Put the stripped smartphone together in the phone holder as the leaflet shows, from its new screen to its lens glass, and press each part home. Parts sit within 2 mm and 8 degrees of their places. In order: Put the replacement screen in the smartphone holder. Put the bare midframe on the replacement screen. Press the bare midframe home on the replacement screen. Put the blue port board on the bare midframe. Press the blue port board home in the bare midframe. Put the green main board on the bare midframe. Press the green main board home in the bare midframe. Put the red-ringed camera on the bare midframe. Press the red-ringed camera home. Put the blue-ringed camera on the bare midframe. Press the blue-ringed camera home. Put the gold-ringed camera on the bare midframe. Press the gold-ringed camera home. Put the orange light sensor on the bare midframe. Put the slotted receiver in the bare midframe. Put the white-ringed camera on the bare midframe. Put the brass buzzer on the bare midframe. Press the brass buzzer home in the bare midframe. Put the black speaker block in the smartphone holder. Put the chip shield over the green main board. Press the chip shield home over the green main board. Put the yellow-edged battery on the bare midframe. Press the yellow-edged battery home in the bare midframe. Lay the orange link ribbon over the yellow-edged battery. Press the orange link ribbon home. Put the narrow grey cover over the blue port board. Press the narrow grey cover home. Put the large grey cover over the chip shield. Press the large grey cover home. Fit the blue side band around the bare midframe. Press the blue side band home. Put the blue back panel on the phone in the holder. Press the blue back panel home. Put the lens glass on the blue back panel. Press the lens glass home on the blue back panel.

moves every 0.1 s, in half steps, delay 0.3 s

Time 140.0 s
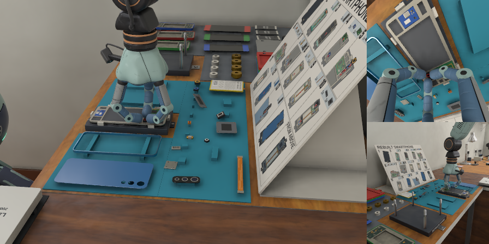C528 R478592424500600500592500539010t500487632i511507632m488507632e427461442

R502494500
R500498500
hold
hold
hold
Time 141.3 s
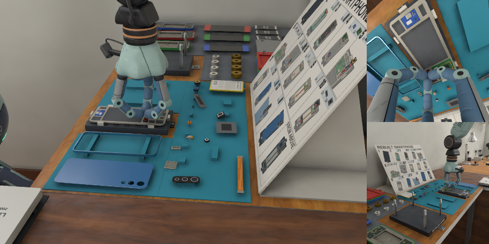C528 R479590424500600500592500539002t500491633i508504633m492504633e425460443

R500520500t500513490i483490485m517490485
R500520500t500522481i473485470m527484470
Rt500527474i468482458m531482458
Rt500525476i469483461m530483461
Rt500525477m530483462
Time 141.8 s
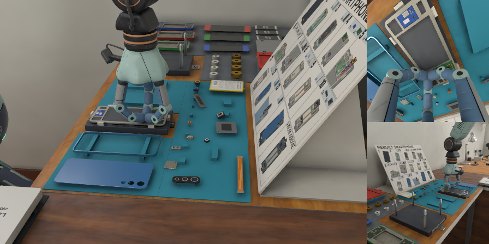C528 R479592424501600500592499539000t500493632i506503632m494504632e427461442

R500516500
hold
R500514500t500524477i470483462
R500500500t500518484i475486473m524486474
R500484500t500505495i490495491m509494491
R500470500t500495500i503502500m496502500
R500464500t500494501i505503501m495503501
R500476500
hold
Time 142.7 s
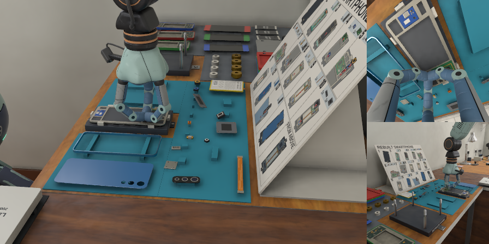C528 R479591424500600500592500539000t500494631i506503632m495503631e426461443

hold
hold
hold
R508496513500496500500t500497500i503502500m497502500
R517494529500492500500
R531496551500486500500t500497500i502502500
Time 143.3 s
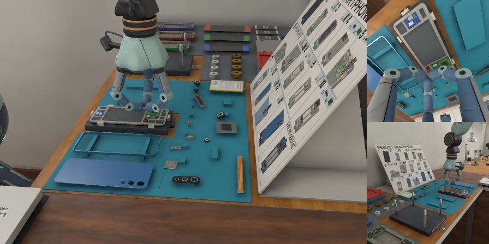C528 R479586424500600500592500539007t500488632i510505633m490506632e423459443

R543502570500480500500
R551506580500476500500
R551508584502476500500
R552510586502476500500
R551512584500474498500
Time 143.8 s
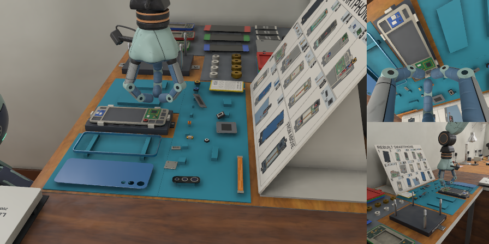C528 R485586435500600500588500548014t500485632i513507633m488508632e426460447

R551516582500476498500
R546518577502478500500
R534518557502484500500
R523516537502490498500
R511510518502494498500
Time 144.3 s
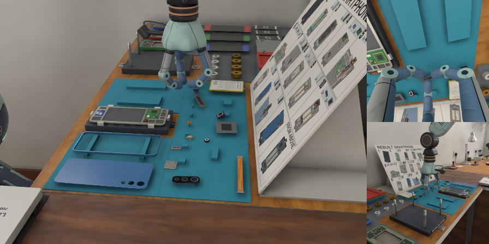C528 R499589458500600499574500567014t500485633i513508633m487508632e435467455

hold
R500500500500500500500
hold
hold
R500506498
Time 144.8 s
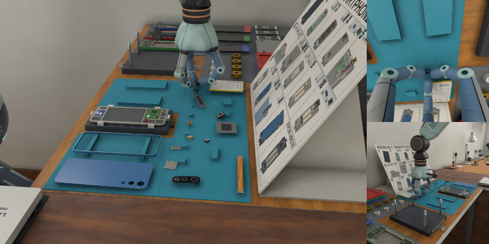C528 R505592467501600500568499574014t500485633i513508633m487508632e440471459

R500510498
R500514500
R500514500500498500500
hold
hold
hold
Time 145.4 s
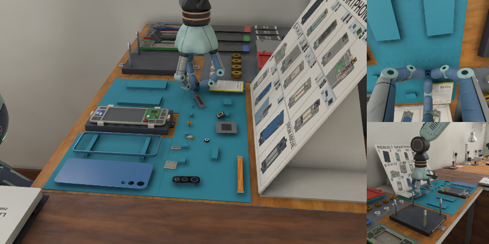C528 R505594467501600500568500573014t500485633i513508633m487508632e441472459

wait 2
Rt500501499i499499499m501499499
Rt500503499i497498499m502498499
Rt500501500i499499500m500499500
Rt500502500i498499499m502499499
Rt500502501i499499501m502499501
Rt500501499i498499499m502499499
Rt500500501i499499501m499500501
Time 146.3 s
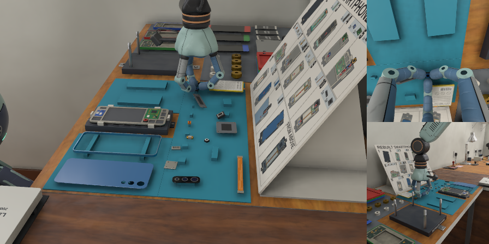C528 R505595466501600500567500574010t500487632i511506632m488507632e441473459

Rt500501499i498499498m502499498
R500498500
R500492500t500502499i498499498
R500488500m502499499
R500486500
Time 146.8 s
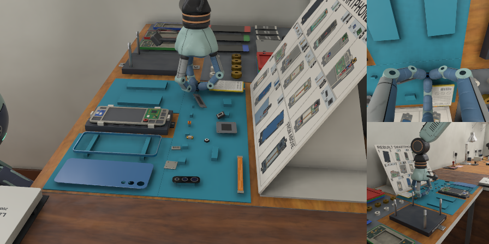C528 R505595466501600500567500574009t500487632i510506633m489506632e441473459

R500490500
hold
hold
hold
hold
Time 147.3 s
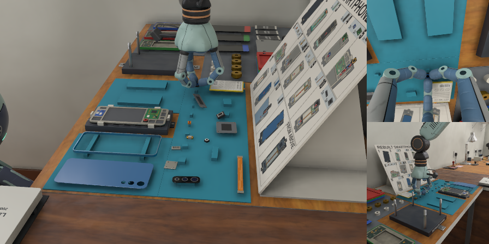C528 R505592466501600500567500574009t500488632i510506632m489507632e440471459

hold
R491492483
R479486463500498500500
R464486433500494500500
R449490409500494500500
R443492396500494502500
R440494391498492502500
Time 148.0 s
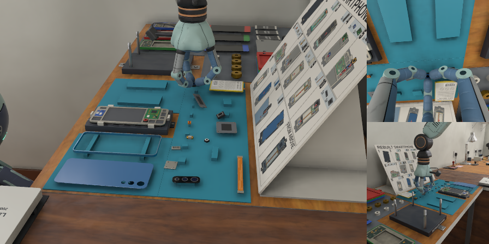C528 R502590461501600500566499575009t500488632i510506632m489507632e438469457

R443500394498492500500
R446504404500492500500
R458508426
R473510452498496500500
R488508478
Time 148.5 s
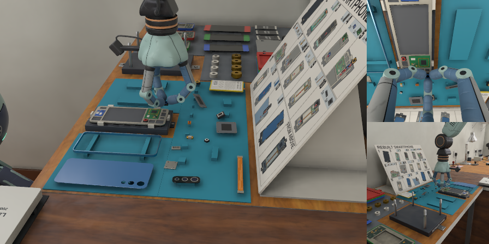C528 R486589433501600501561499579009t500488632i510506632m489507632e429462447

R497506492
R500506500
R500508502
R500506500
R500504500
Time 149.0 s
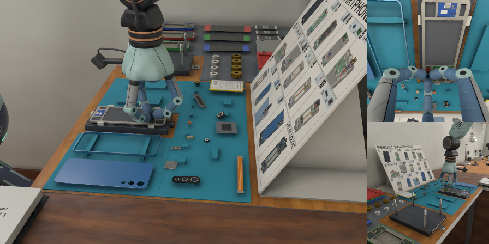C528 R481591424501600500559499581009t500488632i510506632m489507632e427461442

hold
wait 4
Rt500501499i499499500
Rt500500499i499500500m501500500
R500498500t500498500i502501500m498501500
R502494500
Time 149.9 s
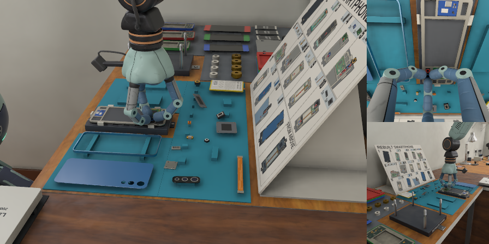C528 R481592424501600500559499581009t500488632i510506632m489507632e428462442

R502492500m499501500
R500490500
R500492500
hold
hold
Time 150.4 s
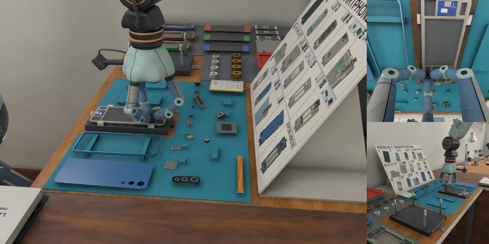C528 R481591424501600500559499581012t500486632i512507632m488507632e428462442

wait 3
Rt500505500i496498500m504497500
R502504500
R502514500t500505500
R500524500t500504500i496498500m504497500
R500520500500500502500t500504500i496498500m504498500
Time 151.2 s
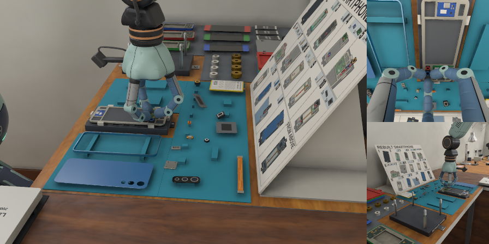C528 R481590424501600500559499581009t500488632i511506632m489507632e427461442

R498518500t500504501i497498501
Ri497498501m503498501
Ri497497501
Rm504497501
Rt500505497i494496495m507496495
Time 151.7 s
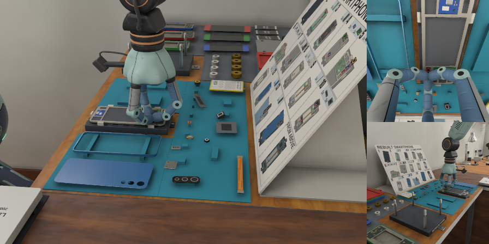C528 R482592424500600500559500581000t500493632i507505632m493505632e429463442

Rt500515488i481488481m519488481
Rt500524478i472483465m528483465
Rt500524477i472483463m529483462
Ri472483464m529483463
R498508502t500522480i473483467m528484466
R498494502t500514489i481488481m520488481
R498478502t500500498i496497496m505497496
